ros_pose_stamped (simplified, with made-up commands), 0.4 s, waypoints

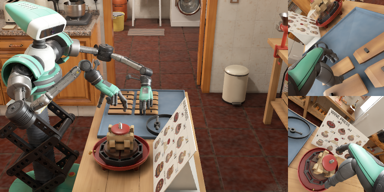R 515 -303 269, 0 0 -100, 100 0 0, 96, tips 15 -12 123, 23 106 124, 6 106 125, -10 40 66, -21 38 60. L 580 102 29, 1 -1 -100, -14 99 -1, 50, tips 15 -14 125, 24 -79 125, 6 -80 125, -10 -40 66, -21 -39 60. Base. Camera 900 -1619 1030, -16 87 -46, 98 18 0
right_pose: {position: {x: 0.5154, y: -0.3026, z: 0.2694}, orientation: {x: -0.709, y: -0.706, z: 0.002, w: 0.001}}
right_gripper: {position: 0.0960}
right_thumb: {thumb_x: 0.0151, thumb_y: -0.0123, thumb_z: 0.1230}
right_index: {index_x: 0.0232, index_y: 0.1056, index_z: 0.1243}
right_middle: {middle_x: 0.0059, middle_y: 0.1064, middle_z: 0.1253}
right_ring: {ring_x: -0.0099, ring_y: 0.0402, ring_z: 0.0659}
right_little: {little_x: -0.0209, little_y: 0.0385, little_z: 0.0600}
left_pose: {position: {x: 0.5800, y: 0.1019, z: 0.0286}, orientation: {x: -0.068, y: 0.998, z: -0.007, w: 0.003}}
left_gripper: {position: 0.0504}
left_thumb: {thumb_x: 0.0151, thumb_y: -0.0142, thumb_z: 0.1246}
left_index: {index_x: 0.0240, index_y: -0.0794, index_z: 0.1251}
left_middle: {middle_x: 0.0062, middle_y: -0.0797, middle_z: 0.1248}
left_ring: {ring_x: -0.0098, ring_y: -0.0401, ring_z: 0.0660}
left_little: {little_x: -0.0214, little_y: -0.0392, little_z: 0.0597}
base: {forward: 0.0000, left: 0.0000, turn_left: 0.000}

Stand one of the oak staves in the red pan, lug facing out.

right_pose: {position: {x: 0.5153, y: -0.3025, z: 0.2695}, orientation: {x: -0.709, y: -0.706, z: 0.002, w: 0.001}}
right_thumb: {thumb_x: 0.0149, thumb_y: -0.0120, thumb_z: 0.1231}
right_index: {index_x: 0.0231, index_y: 0.1057, index_z: 0.1242}
right_middle: {middle_x: 0.0060, middle_y: 0.1064, middle_z: 0.1253}
right_ring: {ring_x: -0.0100, ring_y: 0.0403, ring_z: 0.0659}
right_little: {little_x: -0.0206, little_y: 0.0385, little_z: 0.0598}
left_pose: {position: {x: 0.5806, y: 0.0977, z: 0.0228}, orientation: {x: -0.068, y: 0.998, z: -0.007, w: 0.004}}
left_gripper: {position: 0.0502}
left_thumb: {thumb_x: 0.0152, thumb_y: -0.0140, thumb_z: 0.1246}
left_index: {index_x: 0.0241, index_y: -0.0789, index_z: 0.1252}
left_middle: {middle_x: 0.0062, middle_y: -0.0799, middle_z: 0.1248}
left_ring: {ring_x: -0.0098, ring_y: -0.0401, ring_z: 0.0661}
left_little: {little_x: -0.0212, little_y: -0.0393, little_z: 0.0598}
base: {forward: 0.0000, left: 0.0002, turn_left: 0.000}
